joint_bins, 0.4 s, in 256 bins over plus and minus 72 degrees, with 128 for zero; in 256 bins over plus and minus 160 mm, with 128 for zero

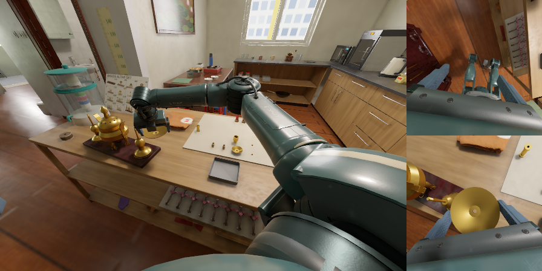R joints 98 29 -100 79 -109 77 76, 628 -184 175, 43 -18 -89, -38 -92 0, 103. L joints 107 42 -64 118 -58 115 -94, 314 160 356, 0 0 -100, 0 -100 0, 110. Torso joints 332. Base. Head -37 36. Camera 99 -53 516, 65 -49 -59, -60 -80 0

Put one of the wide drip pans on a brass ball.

132 106 133 112 132 136 129 217 128 128 128 128 128 128 128 255 128 128 128 128 128 128
